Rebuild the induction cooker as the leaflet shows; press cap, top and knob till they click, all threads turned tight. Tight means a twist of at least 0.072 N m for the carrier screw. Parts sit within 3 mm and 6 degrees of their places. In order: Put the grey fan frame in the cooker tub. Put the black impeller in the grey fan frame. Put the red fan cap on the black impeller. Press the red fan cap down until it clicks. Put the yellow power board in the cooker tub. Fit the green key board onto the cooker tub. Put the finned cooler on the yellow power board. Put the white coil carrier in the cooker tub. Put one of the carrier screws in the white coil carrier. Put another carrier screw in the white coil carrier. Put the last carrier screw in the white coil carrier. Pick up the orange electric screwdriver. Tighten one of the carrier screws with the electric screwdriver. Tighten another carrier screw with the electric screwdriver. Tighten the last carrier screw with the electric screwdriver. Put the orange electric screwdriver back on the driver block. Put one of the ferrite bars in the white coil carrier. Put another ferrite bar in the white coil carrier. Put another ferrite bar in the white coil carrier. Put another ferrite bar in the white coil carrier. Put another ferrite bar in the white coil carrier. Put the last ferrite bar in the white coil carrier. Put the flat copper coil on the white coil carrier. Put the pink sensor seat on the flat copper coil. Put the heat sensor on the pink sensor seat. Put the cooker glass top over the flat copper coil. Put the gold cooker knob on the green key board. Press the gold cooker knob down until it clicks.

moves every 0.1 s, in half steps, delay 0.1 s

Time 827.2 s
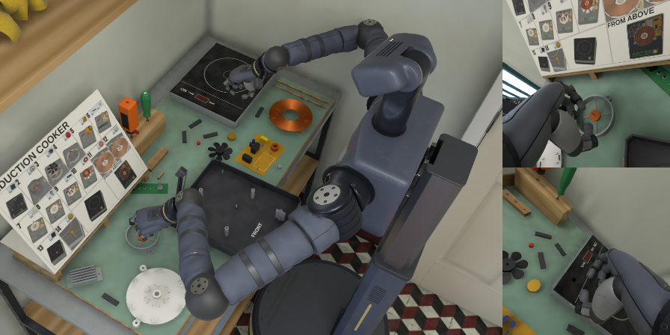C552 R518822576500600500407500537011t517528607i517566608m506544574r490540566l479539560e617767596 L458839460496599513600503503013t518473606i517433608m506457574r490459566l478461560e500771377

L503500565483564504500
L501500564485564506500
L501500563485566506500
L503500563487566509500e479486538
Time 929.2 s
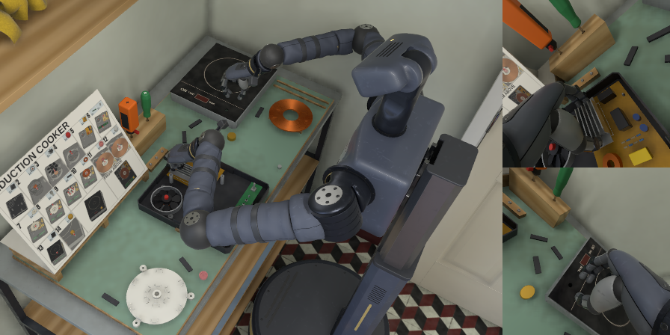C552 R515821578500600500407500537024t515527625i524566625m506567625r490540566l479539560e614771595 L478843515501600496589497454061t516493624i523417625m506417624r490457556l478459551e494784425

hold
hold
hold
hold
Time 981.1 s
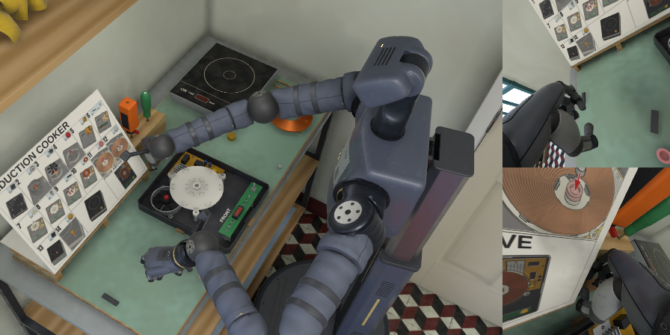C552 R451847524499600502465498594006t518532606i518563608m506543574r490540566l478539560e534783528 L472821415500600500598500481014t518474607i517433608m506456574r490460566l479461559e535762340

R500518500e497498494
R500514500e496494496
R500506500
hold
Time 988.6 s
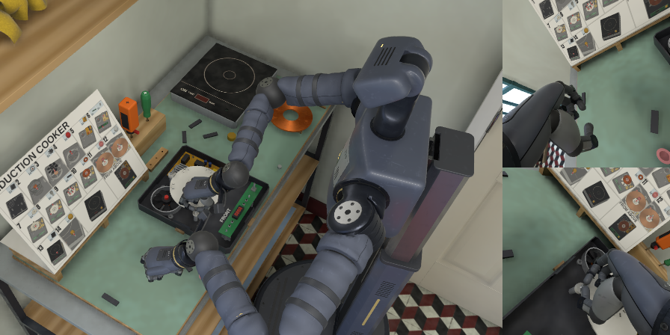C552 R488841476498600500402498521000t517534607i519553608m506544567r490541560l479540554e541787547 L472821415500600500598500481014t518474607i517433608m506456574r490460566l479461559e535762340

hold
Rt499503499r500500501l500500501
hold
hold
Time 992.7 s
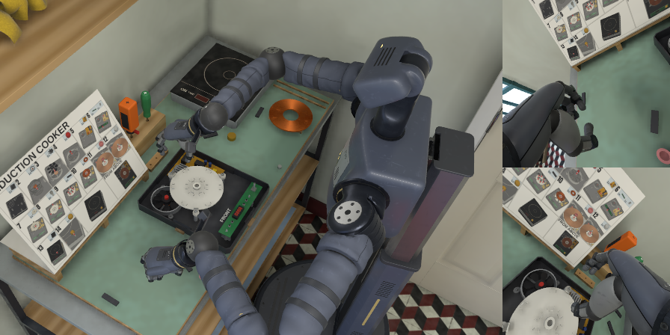C552 R472807503499600500408499538059t515512624i524585625m506587625r490540565l479539558e541770560 L472821415500600500598500481014t518474607i517433608m506456574r490460566l479461559e535762340

R447444572500512500500e499462512
R441452572500510500500e497470506
R440462567500508500500e494474499
R438470561500506500500e491476493
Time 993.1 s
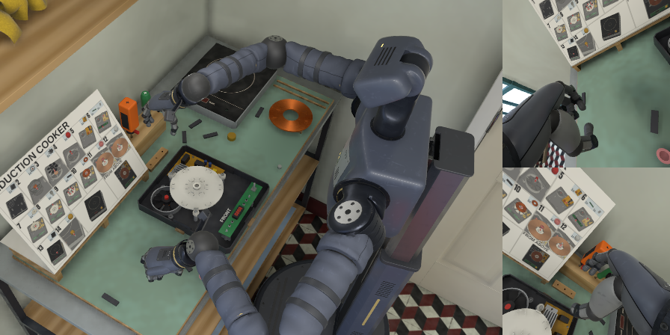C552 R460795519500600500411500546061t515509624i524585625m506586625r490540566l478539560e541762563 L472821415500600500598500481014t518474607i517433608m506456574r490460566l479461559e535762340

R435480557500506500500e486476484
R431486554e481480476
R429492552
R430496548
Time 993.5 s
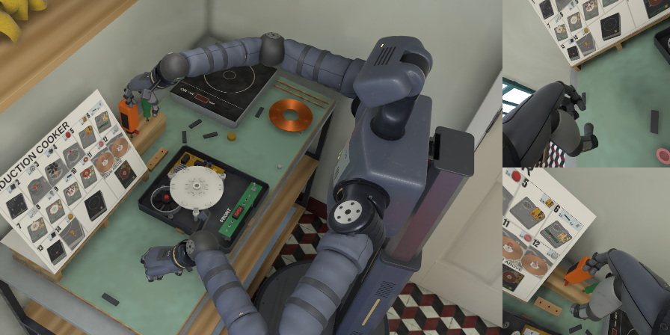C552 R446791531501600499413501548061t515509624i524585625m506585625r490540566l478539560e538756560 L472821415500600500598500481014t518474607i517433608m506456574r490460566l479461559e535762340

R441500539
R458500529
R478500516
hold
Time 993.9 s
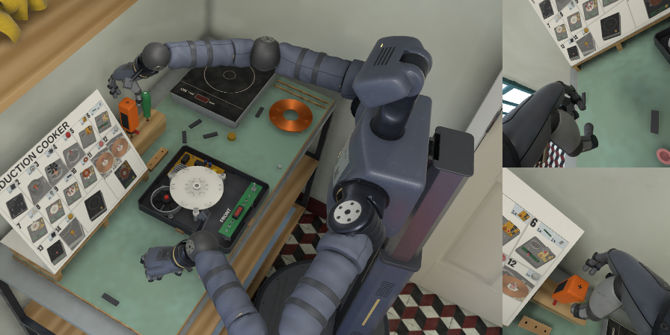C552 R435791539501600499413501548061t515509624i524585625m506585625r490540566l478539560e533754552 L471821415500600500598500481014t518474607i517433608m506456574r490460566l479461559e535762340

hold
hold
R500518500502502500500
R500534500502504500500
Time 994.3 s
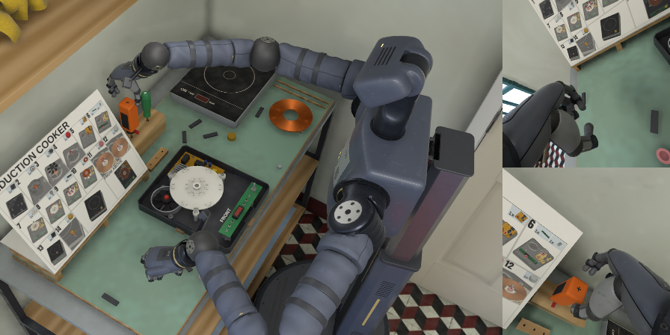C552 R435791539500600500413500549061t515509624i524585625m506585625r490540566l478539560e533754551 L472821415500600500598500481014t518474607i517433608m506456574r490460566l479461559e535762340

R502544500
R500544500500502500500
R500542502
R500534500
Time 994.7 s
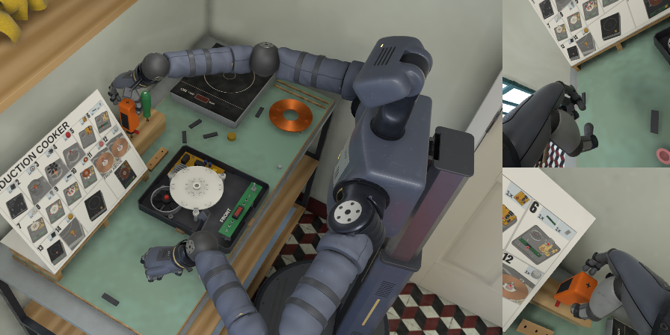C552 R435800539500600500414500550061t515509624i524585625m506585625r490540566l478539560e533758551 L472821415500600500598500481014t518474607i517433608m506456574r490460566l479461559e535762340

R502520500
hold
hold
R500500500t500504500i500496500m501496500
Rt500505500i500495500m501495500
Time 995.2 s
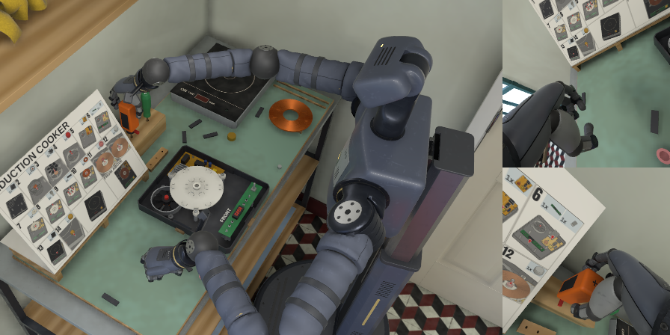C552 R435804539500600501414500550061t515509624i524585625m506585625r490540566l478539560e534761551 L472821415500600500598500481014t518474607i517433608m506456574r490460566l479461559e535762340

Rt500505500i500495500m500495500
Rt500504500i500495500m500495500
Rt500504500i500495500m500495500
Rt500504500i500495500m500495500
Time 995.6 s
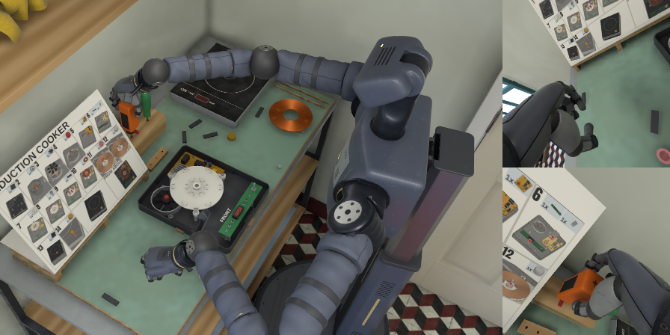C552 R435804539500600500414500550050t515514624i523579625m506579625r490540566l478539560e533761550 L472821415500600500598500481014t518474607i517433608m506456574r490460566l479461559e535762340

Rt500504500i500495500m500495500
Rt500504500i500495500m500495500
Rt500504500i500495500m500495500
Rt500506499i500497499m500497499
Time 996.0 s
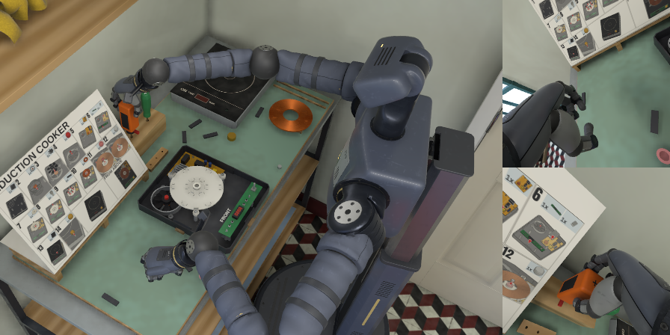C552 R435804539500600500414500550040t515518624i524574625m506574626r490540566l478539560e533761550 L472821415500600500598500481014t518474607i517433608m506456574r490460566l479461559e535762340

Rt501522495i499490498m499490497r500500497l501500498
Rt503536488i498483495m499484493
Rt504540485i498481494m499481492r500500497l501500497
Rt504540485i498479494m499479492r500500497
Rr500500497l500500497
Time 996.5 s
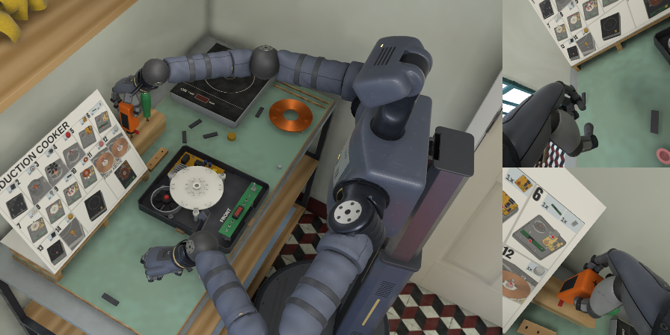C552 R435804539500600500414500550036t515521624i523572625m506572625r490540564l479539558e533761550 L472821415500600500598500481014t518474607i517433608m506456574r490460566l479461559e535762340

Rr500500497
Rm500480492r500500497l500500498
R500494500r500500497l500501498
R500476500
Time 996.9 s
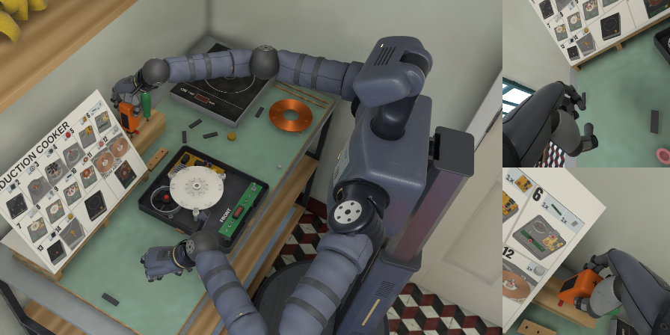C552 R435804539500600500414500550035t515521624i524571625m506571625r490540560l479539554e533761550 L472821415500600500598500481014t518474607i517433608m506456574r490460566l479461559e535762340

R500454500r500501498l500501498
R502434500e496464504
R504424498e498456504
R507424493r499501499l500501499
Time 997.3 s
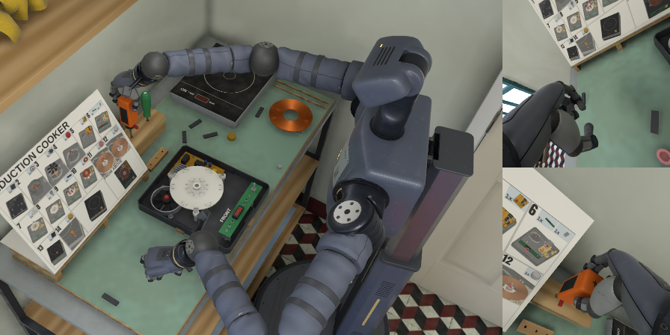C552 R435797539500600500414500550035t515521624i524571625m506572625r491541557l478541552e533757551 L471821415500600500598500481014t518474607i517433608m506456574r490460566l479461559e535762340

R516436482
R537460456500498500500
R558484430500496500500r500502499
R570498420500494500500
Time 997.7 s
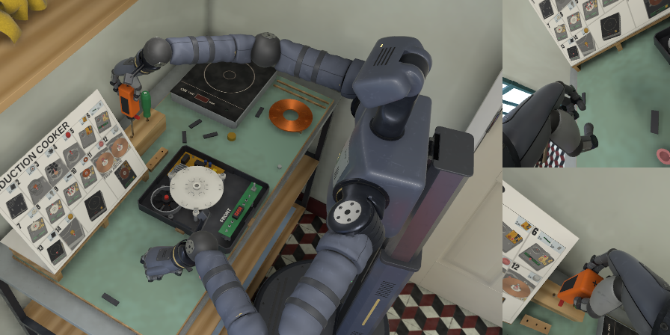C552 R437784536500600500414500550035t515521624i524571625m506572625r490541556l478542551e534751553 L471821415500600500598500481014t518474607i517433608m506456574r490460566l479461559e535762340

R572502416500494498500
R570502416500496498500e504508504
R570502414500496498500e500506498
R570500416498496498500e495502491
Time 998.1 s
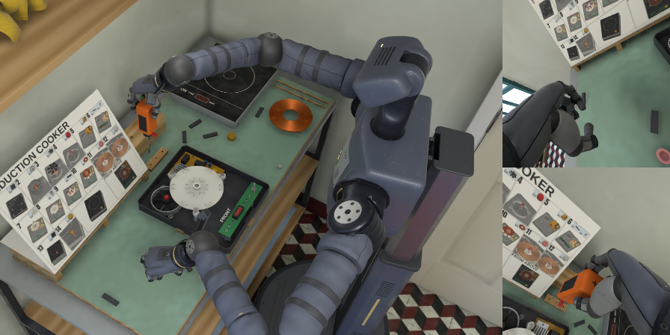C552 R453784517499600501412499547035t515521624i524571625m506571625r490543556l478542551e536754557 L472821415500600500598500481014t518474607i517433608m506456574r490460566l479461559e535762340

R570500416498496498500
R570500414500494498500
R573502412500494498500e485500470
R570500414500496498500e485476472
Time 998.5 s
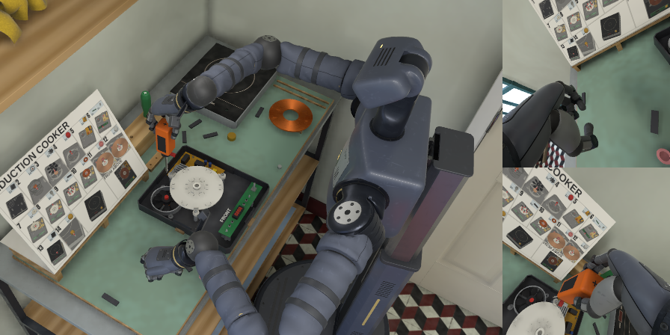C552 R468784499500600501410499544035t515521624i524571625m506571625r490543556l478542551e534755554 L472821415500600500598500481014t518474607i517433608m506456574r490460566l479461559e535762340

R570500416500496498500e483450470
R568502419500496498500e484440464
R563506427498496498500e488438466
R542518451498496498500e491466473
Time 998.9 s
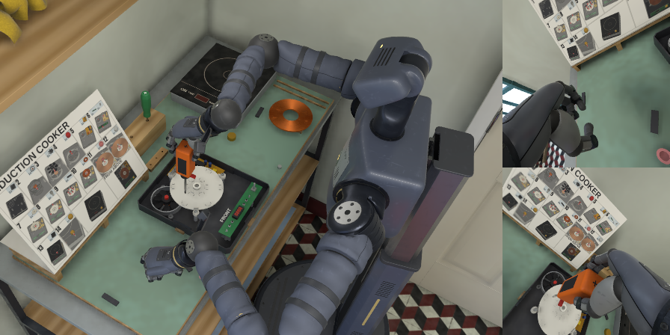C552 R481785484500600501409500541035t515521624i524571625m506571625r490543556l478542551e531747547 L472822415500600500598500481014t518474607i517433608m506456574r490460566l479461559e535762340

R521530476e495498487
R507522493
hold
hold
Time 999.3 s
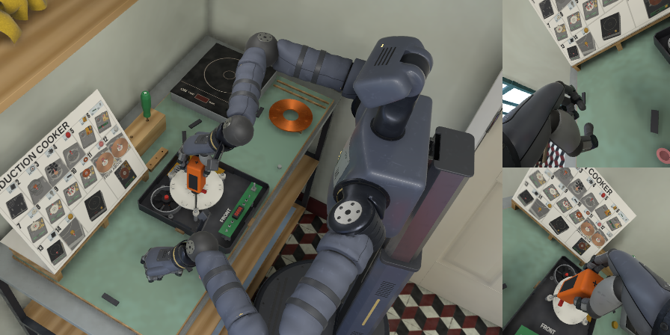C552 R489790475501600501408501539035t515521624i524571625m506571625r490543556l478542551e530744543 L472822415500600500598500481014t518474607i517433608m506456574r490460566l479461559e535762340

hold
hold
hold
R500502500
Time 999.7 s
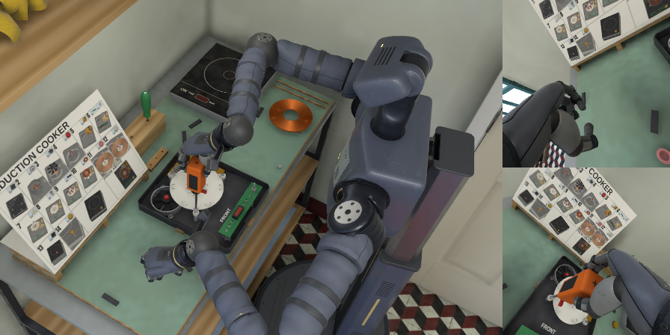C552 R489790474501600501408501539035t515521624i524571625m506571625r490543556l478542551e530744543 L472821415500600500598500481014t518474607i517433608m506456574r490460566l479461559e535762340

R500508498
R500510496
R500512498
R502512500
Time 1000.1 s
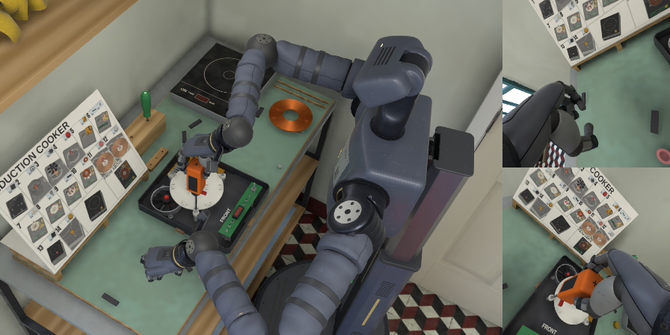C552 R489792474501600500408501539035t515521624i524571625m506571625r490543556l478542551e530745543 L472821415500600500598500481014t518474607i517433608m506456574r490460566l479461559e535762340

R502512500
hold
R502506500
R500506502t505540484m499480493
